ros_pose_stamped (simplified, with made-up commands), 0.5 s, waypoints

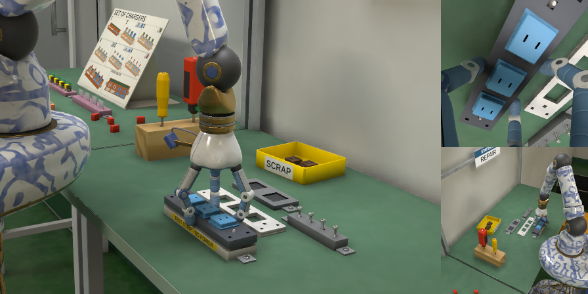R 203 -344 35, 1 1 -100, 91 -42 1, 68, tips 0 -46 147, 35 20 146, -35 20 146. Base. Camera -674 -937 467, 80 53 -28, 56 -83 3
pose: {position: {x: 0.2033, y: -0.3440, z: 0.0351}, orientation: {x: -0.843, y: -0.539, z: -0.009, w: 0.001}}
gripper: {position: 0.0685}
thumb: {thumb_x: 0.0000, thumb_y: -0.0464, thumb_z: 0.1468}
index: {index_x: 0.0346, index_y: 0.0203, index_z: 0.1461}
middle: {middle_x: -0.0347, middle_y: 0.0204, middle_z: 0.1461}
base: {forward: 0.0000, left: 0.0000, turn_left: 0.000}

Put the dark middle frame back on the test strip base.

pose: {position: {x: 0.2031, y: -0.3451, z: 0.0300}, orientation: {x: -0.842, y: -0.539, z: -0.008, w: 0.000}}
gripper: {position: 0.0537}
thumb: {thumb_x: 0.0000, thumb_y: -0.0354, thumb_z: 0.1448}
index: {index_x: 0.0316, index_y: 0.0142, index_z: 0.1451}
middle: {middle_x: -0.0316, middle_y: 0.0144, middle_z: 0.1451}
